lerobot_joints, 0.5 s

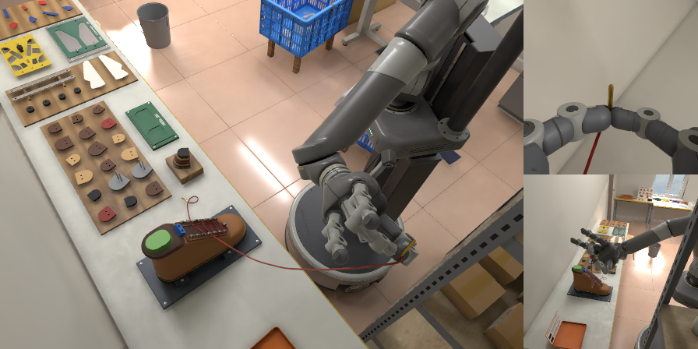R joints -62 27 -26 101 -13 -101 130, 445 612 637, -9 93 37, 78 -16 60, 0, tips 0 -11 158, 30 101 173, 0 8 160, -30 100 174. Torso joints 865. Base. Camera 701 771 1128, -16 -55 -82, -98 21 5
{"j1.pos": -61.5, "j2.pos": 27.5, "j3.pos": -26.2, "j4.pos": 100.6, "j5.pos": -12.9, "j6.pos": -101.3, "j7.pos": 130.2, "grip.pos": 0, "thumb_x.pos": 0.0, "thumb_y.pos": -11.4, "thumb_z.pos": 157.7, "index_x.pos": 30.3, "index_y.pos": 100.8, "index_z.pos": 173.4, "middle_x.pos": 0.0, "middle_y.pos": 8.4, "middle_z.pos": 159.6, "ring_x.pos": -30.3, "ring_y.pos": 100.4, "ring_z.pos": 173.7, "t1.pos": 865.4, "forward.pos": 0.0, "left.pos": 0.0, "turn_left.pos": 0.0}

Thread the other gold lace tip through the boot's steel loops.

{"j1.pos": -70.0, "j2.pos": 29.8, "j3.pos": -42.6, "j4.pos": 108.5, "j5.pos": -21.8, "j6.pos": -99.9, "j7.pos": 98.0, "grip.pos": 0, "thumb_x.pos": 0.0, "thumb_y.pos": -9.5, "thumb_z.pos": 156.8, "index_x.pos": 30.3, "index_y.pos": 102.3, "index_z.pos": 172.4, "middle_x.pos": 0.0, "middle_y.pos": 4.8, "middle_z.pos": 157.7, "ring_x.pos": -30.3, "ring_y.pos": 102.9, "ring_z.pos": 172.2, "t1.pos": 865.6, "forward.pos": 0.0, "left.pos": 0.0, "turn_left.pos": 0.0}
